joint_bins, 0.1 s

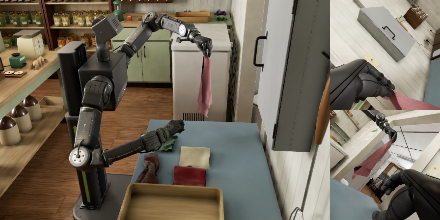R joints -9 49 16 118 115 -52 -56, 443 -247 908, 40 58 -71, 40 59 71, 39, tips 12 13 104, 20 65 105, 6 66 105, -8 33 55, -18 33 49. L joints 141 44 -125 103 130 -15 -6, 559 62 1163, 38 -43 -82, -54 62 -57, 0, tips 13 -35 106, 22 -41 105, 4 -41 106, -8 -36 47, -18 -35 43. Torso joints 617. Base. Camera 561 -1469 1675, -13 87 -47, 99 13 -3

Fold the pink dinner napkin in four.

128 128 128 128 128 128 128 125 128 128 128 128 128 128 128 128 128 128 128 128 128 128 128 128 128 128 128 128 128 128 1 128 128 128 128 128 128 128 128 128 128 128 128 128 128 128 128 128 128 128
